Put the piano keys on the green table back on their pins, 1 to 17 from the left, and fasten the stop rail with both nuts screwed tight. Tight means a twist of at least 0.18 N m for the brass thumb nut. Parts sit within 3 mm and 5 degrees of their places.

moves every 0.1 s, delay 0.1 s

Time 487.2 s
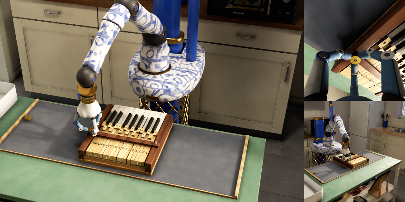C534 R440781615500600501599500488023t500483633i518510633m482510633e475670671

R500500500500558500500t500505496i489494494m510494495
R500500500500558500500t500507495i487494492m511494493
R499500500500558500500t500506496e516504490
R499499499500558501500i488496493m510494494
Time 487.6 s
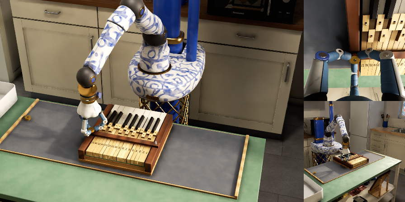C534 R440781616501600501549500413019t500483631i517507633m485509632e482672666

R499499499500557501500
R499499499500557501500i487497493
R499499500500558500500
R499499500500558500500
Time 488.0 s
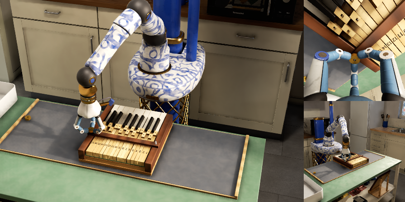C534 R441781615501600501469501405019t500483632i517506633m485508632e488674663

R499500500500558501500e516509490
R499500500500558501500
R499499500500558501500
R499499500500558500500
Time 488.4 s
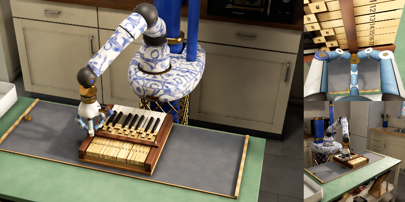C534 R441781615501600501409501459019t500483632i516506633m484508632e495677659

R499499500500554500500e513510491
R499500500500534500500
R499500500500513501500
Rt500505497i490499494m509495494
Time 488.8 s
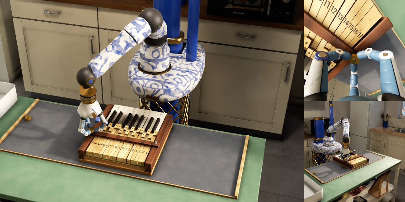C534 R440781615501600501400501510019t500482632i516506632m484508632e498680657

R499499501500500500500t500504498i491500496m508496495
R499499501500501500500t500506496i488498493m510495493
R499499501500509500500t500511494i483495489m516492489
R499500501500517500500t500512493i481493487m517491487
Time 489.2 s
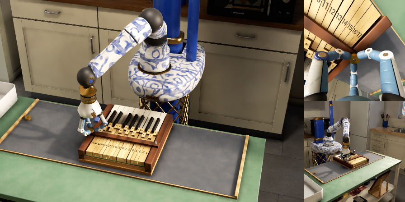C534 R440781615500600501401500512019t500482632i516507633m484508632e498680657

R499499500500521500500
R499499501500522500500
R499499501500523500500i483494488
R500499501500523500500
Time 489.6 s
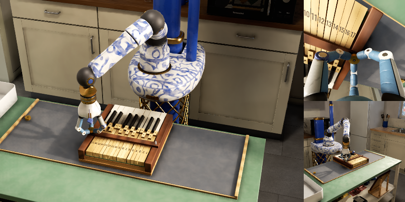C534 R440781615501600501409500541018t500483632i515506632m484508632e500681656

R500499501500523500500
R500499501500523500500
R500499501500523500500t500510494i483495489m516491488
R500499501500523500500e507507496
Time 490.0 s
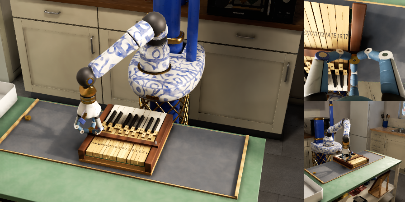C534 R440781615501600501431500572018t500483632i515506632m484508632e502684654

R500499501500522500500
R500499501500522501500t500509495i485496491m514492490
R500499501500523500500t500507496i486497492m513493491
R500499501500523500500i487498492m512493491
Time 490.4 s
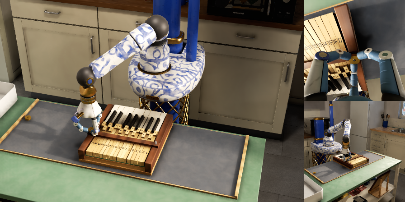C534 R440781615500600501453500588018t500483632i515506633m484508632e504686653

R500499501500523500500t500508495i485497490m513492490
R500499501500523500500t500507496i486498492m512492491
R500500501500523500500t500508495i485497490m513492490
R500499500500523500500t500509495i483497490m514490489
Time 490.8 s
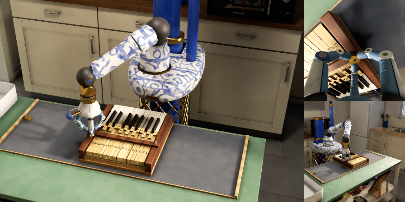C534 R440781615501600501489499599019t500483632i516506633m485509632e505688652

R500499500500523500500t500510494i482497489m515490488
R500499500500523500500m515489488
R501499501500523501500m514488488e506508496
R501499501500523501500
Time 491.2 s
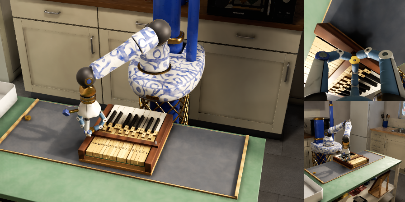C534 R440781615501600501522499598018t500484632i517504632m486511632e507690651

R501499501500523500500t500509495i481500489m513486488
R500499501500522500500
R500499501500517500500
R501499501500512500500i480502489m512485488
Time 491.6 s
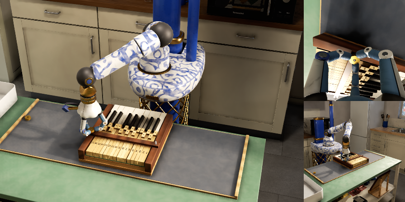C534 R440781615500600501549499587019t500484632i517503632m486512632e508692650

R501499500500509500500
R500500500500498500500i480503489m511483488
hold
R500499500500498500500t500508495i480504490
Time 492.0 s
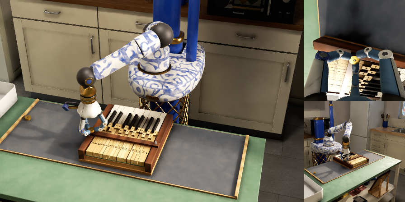C534 R440782615500600501550499586019t500484632i517504632m486512632e508692650

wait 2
Rt500506496i485500492m511489491
Rt500502499i495500498m503495498
Rt500499500i500501500m500499500
Rt500499500i501501500m499500500
Rt500498500i501502500m498500500
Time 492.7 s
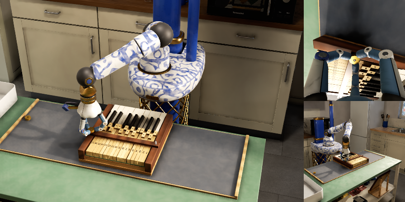C534 R440781615500600500550499586021t500482632i518504633m485513633e508692650

Rt500498500m498500500
Rt500494500i504505499m495501499
Rt500493500i506507499m492502499
Rt500495500i504508500m494501500
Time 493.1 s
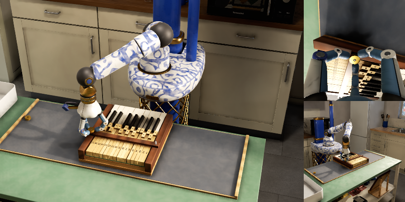C534 R440781615500600501551499586029t500478632i521507632m481514632e508692650

R500500501i501505500m497499500
R500499501
R500493500i499500500m501499500
R498485501
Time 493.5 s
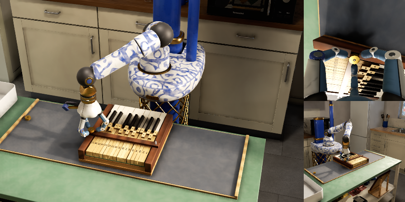C534 R440780615500600501551499586037t500474632i523513632m477513632e508691650

R489478507
R477476514500498500500
R464483522500489500500
R456493527500479500500e467495503
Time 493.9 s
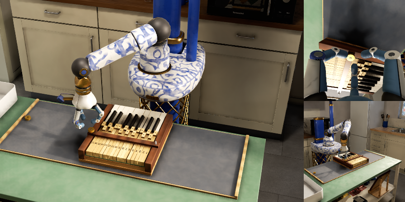C534 R431772620500600500545500589036t500474632i523513632m478513632e503687652

R452499530500472500500e462498504
R452501530500469500500
R453500530500466500500
R453499529501464500500
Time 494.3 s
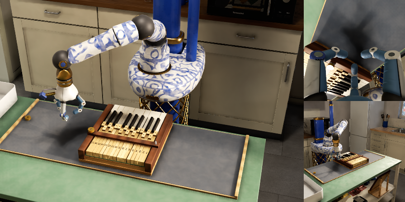C534 R414772631501600500510500600036t500474632i523513632m478513632e490686654

R454499528500463500500
R455500528500463500500
R455499528500463500500
R455499528500463500500e461508517
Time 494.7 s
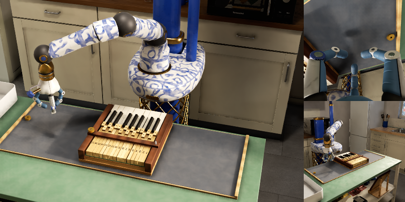C534 R393772644501600501452500588036t500474632i523513632m478513632e468686662

R453500529500463500500e461511519
R453501529500464500500e460513522
R454506529499466500500e460516524
R459514526499470500500
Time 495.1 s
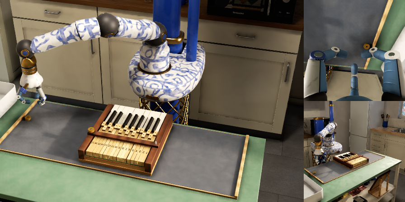C534 R374773656502600501415501552036t500474632i523513632m478513632e451692670

R473528517500477501500
R487538507500484501500
R497538501499492501500
R499532500
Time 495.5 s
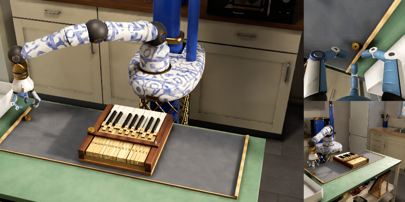C534 R366786661501600501404501529036t500474632i523513632m478513632e442701674

R500523500
R500515500
R501507500500500500500
hold
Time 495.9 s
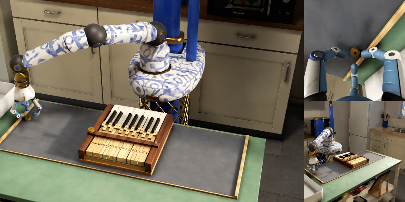C534 R366793661501600501404501529036t500474632i523513632m478513632e442704674

hold
R500500499
hold
R500500500
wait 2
R500503500
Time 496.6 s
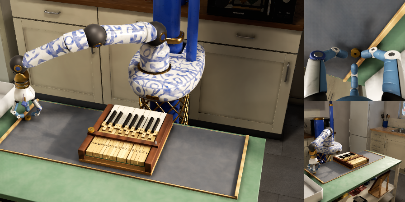C534 R366793661501600501404501529036t500474632i523513632m478513632e442705674

R499507499
R499510499
R499511499
R500510499
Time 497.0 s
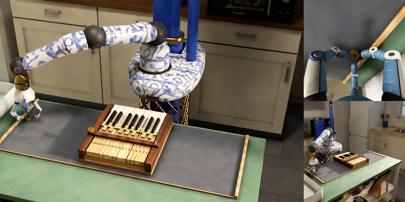C534 R366797660501600501404501529036t500474632i523513632m478513632e441707674

R500507500
R500504500
hold
R500500500
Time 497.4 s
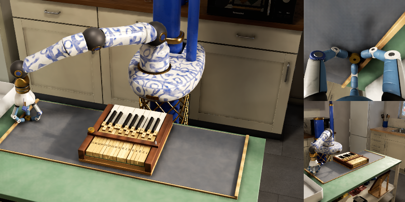C534 R366799660501600501404501529036t500474632i523513632m478513632e440708674

Rt500502500i498499500m502499500
Rt500508500i493496500m507496500
Rt500511500i490494500m510494500
Rt500501499i498499499m502499499
Rt500501498i496498497m504498497
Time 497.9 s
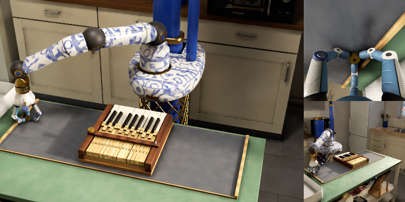C534 R366799660501600501404501529021t500482633i517509633m484510633e440708674

Rt500504496i493496494m507496494
hold
R500497500t500505498i492496496m507496496
R500495500
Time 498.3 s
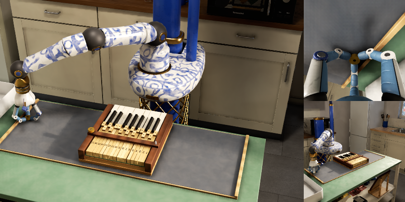C534 R366799660501600501404501529020t500482631i516509631m485509630e440708674

R500490500t500505498
R500487500
R500485500
R500487500
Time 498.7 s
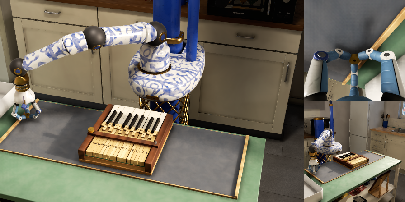C534 R366795660501600501404501529020t500482631i516509631m484509631e441705674

R500491500
R500494500
hold
hold
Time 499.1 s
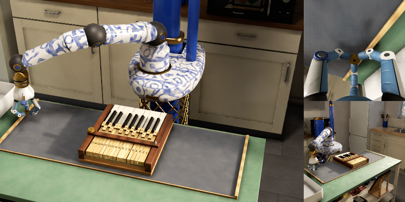C534 R366792660501600501404501529020t500482631i516509631m484509631e441704674

hold
R501493500
R502484500500498500500
R507471497500492500500e510483497
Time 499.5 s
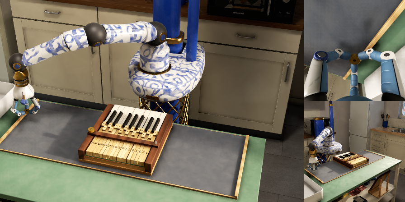C534 R366789660501600501404501528020t500482631i516509631m484509631e442702674

R513463494500485500500
R526463488500476500500
R537469483500469499500
R544479479501465499500
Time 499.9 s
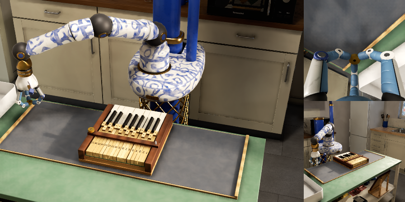C534 R376775656500600500400500497020t500482631i516509631m484509631e452689672

R545489479501463499500m507497497
R545496479501462499500
R544499479500462499500
R542500480500463499500e526482498
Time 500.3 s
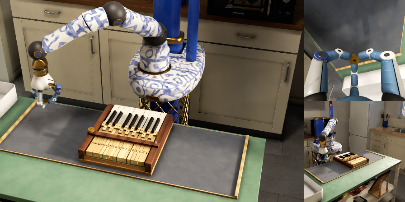C534 R394772647500600500416500446020t500482631i516509631m485509631e465677671

R540500481501463499500
R539500481501463499500
R538499482500464499500
R538499483500464499500
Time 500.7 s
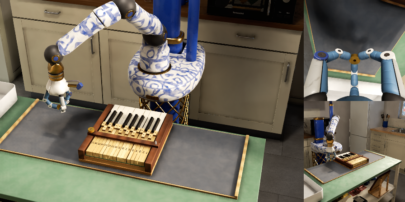C534 R411772639500600501455501411020t500482631i516509631m485509631e474670671

R538500482500463499500
R537500482500463499500
R536500483501463499500
R536499483501463500500
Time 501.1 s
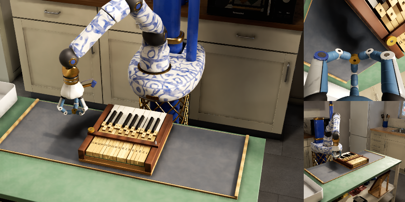C534 R424772633501600501500501400020t500482631i516509631m485509631e479666673

R536499482500463500500
R536500483500464499500
R536500483500464499500e512496501
R537500483500463499500
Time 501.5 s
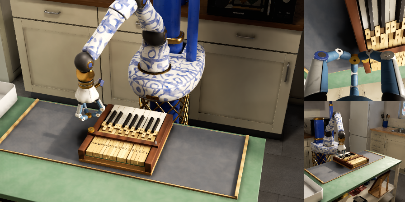C534 R441772625500600501557501418020t500482631i516509631m485509631e485663675

R538500482500463499500
R538499482500463499500m508498496
R538499482500464499500
R540500481499464500500
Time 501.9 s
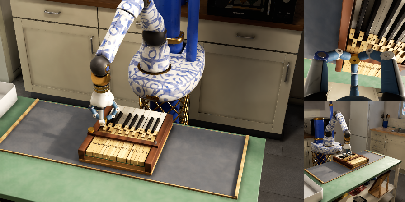C534 R455772618501600501588500453020t500482631i516509631m485509631e488662675

R541500481499463500500
R542500480500463500500
R544500480500463499500
R546500478500464499500
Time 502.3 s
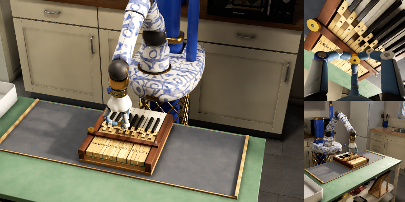C534 R472772610500600501600500505020t500482631i516509631m485510631e491662674

R548499477499465499500
R547500478500468500500e515508489
R543501480500473500500
R536502484499480500500
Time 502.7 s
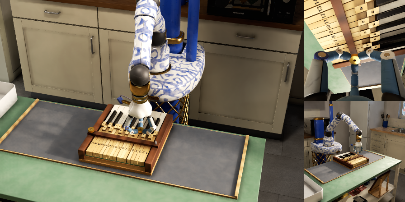C534 R494772600500600502584499555020t500482631i516509631m485510631e498666668

R528502487499487499500
R520502491
R513503494i492497496m507496496
R507502497
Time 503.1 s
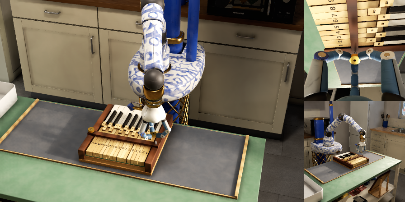C534 R503773596501600501577499564020t500482631i516509631m485510631e500668666

R502501499500500500500
hold
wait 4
R500500501
R500502501
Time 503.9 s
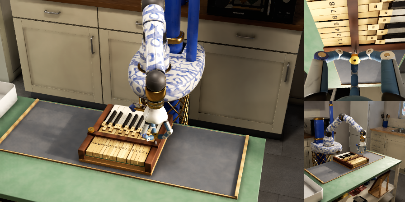C534 R504774596501600501577499564020t500482631i516509632m485509631e501669665

R501504501
R501506501
R501506501
R500505501
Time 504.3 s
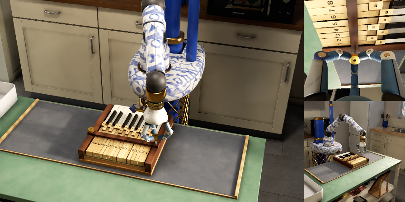C534 R504776596501600501577499564020t500482631i516509632m485509631e501670665

R500504501
R500503500
R500503500
R500503500
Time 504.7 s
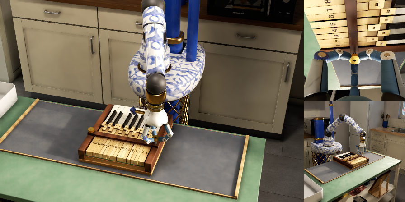C534 R504777597501600501577499564020t500482631i516509632m485509631e501670664

R500503500
R500502500
R500502500
R500503500
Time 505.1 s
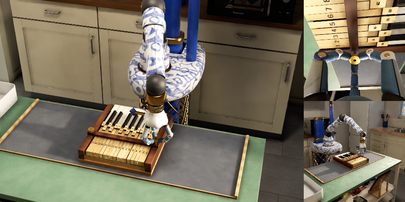C534 R504778596501600501577499564020t500482631i516509632m485509631e501671664

R500503500
R500503500
R500502500
R500502500
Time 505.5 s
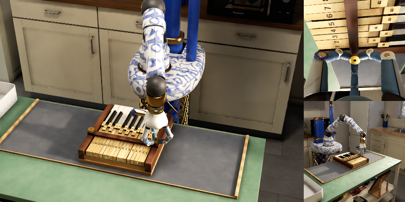C534 R504780596501600501577499564020t500482631i516509632m485509631e501671663

R500502500
R500503500
R500503500
R500499500
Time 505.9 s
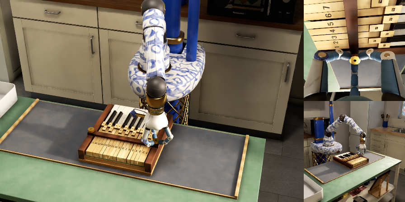C534 R504781597501600501577499564020t500483631i516510632m485509631e501672663

hold
hold
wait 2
Ri492496494m508497495
R499500500500506500500
